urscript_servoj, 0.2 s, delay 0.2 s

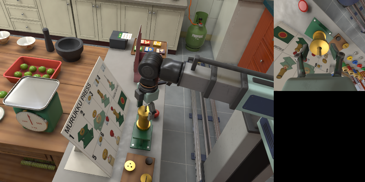R joints 100 92 65 65 0 -92 -50, -48 -580 182, 0 0 -100, 76 65 0, 68. Torso joints 694. Base. Camera 506 -571 826, -71 -6 -70, -14 99 5
servoj([1.7380, 1.6130, 0.065, 0.065, -0.0004, -1.6133, -0.8801])
rq_move(76)
set_torso([0.694])
set_base([0.000, 0.000, 0.0000])

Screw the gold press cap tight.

servoj([1.7381, 1.6130, 0.065, 0.065, -0.0003, -1.6133, -1.5048])
rq_move(182)
